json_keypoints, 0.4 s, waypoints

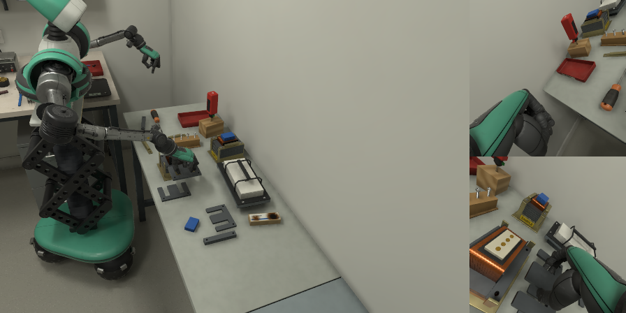R 467 -399 78, 3 1 -100, 99 16 3, 35, tips 15 22 124, 23 72 126, 6 72 126, -10 42 56, -22 42 51. L 410 322 195, 0 1 -100, -95 30 0, 0, tips 21 -44 81, 18 -47 124, 6 -44 75, -10 -40 66, -22 -39 59. Base. Camera 287 -1535 1005, 26 76 -59, 96 -27 8
{"right": {"points": [463.5, -400.8, 197.6, 440.2, -403.4, 76.7, 494.1, -394.7, 78.5], "thumb": [15.4, 22.3, 124.4], "index": [23.4, 72.0, 125.5], "middle": [6.4, 71.9, 125.8], "ring": [-10.4, 42.2, 56.2], "little": [-21.9, 41.9, 51.0]}, "left": {"points": [409.5, 321.3, 315.0, 400.4, 325.1, 195.0, 419.5, 319.1, 195.1], "thumb": [21.2, -43.7, 80.7], "index": [17.7, -46.7, 124.2], "middle": [5.8, -43.5, 74.5], "ring": [-10.2, -40.0, 66.1], "little": [-22.3, -38.7, 59.4]}, "base": [0.0, 0.0, 0.000]}

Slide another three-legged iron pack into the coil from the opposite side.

{"right": {"points": [456.5, -399.0, 191.7, 442.2, -391.2, 71.1, 481.8, -388.1, 73.2], "thumb": [17.0, 43.5, 118.7], "index": [22.6, 61.5, 122.5], "middle": [5.7, 60.6, 121.8], "ring": [-10.2, 42.0, 56.4], "little": [-21.5, 41.9, 50.9]}, "left": {"points": [408.9, 322.1, 315.0, 399.9, 325.7, 195.0, 419.0, 319.8, 195.0], "thumb": [21.2, -43.9, 80.8], "index": [17.5, -48.1, 124.6], "middle": [5.8, -43.5, 74.4], "ring": [-10.2, -40.0, 66.0], "little": [-22.2, -38.8, 59.3]}, "base": [-0.1, 0.1, 0.000]}
